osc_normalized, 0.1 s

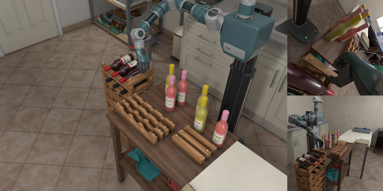R 383 -434 140, 22 -20 -95, 3 98 -20, 36, tips 15 22 124, 21 73 125, 4 73 125, -13 73 122, -28 75 109. Base. Camera 1253 636 1146, -48 -57 -67, -76 65 -1

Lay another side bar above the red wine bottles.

[0.031, 0.070, 0.118, 0.000, -0.002, -0.051, 0.24, 0.000, 0.000, 0.000, 0.000, 0.000, 0.000, 0.000, 0.000, 0.000, 0.000, 0.000, 0.000, 0.000, 0.000, 0.000, 0.000, 0.000, 0.000]
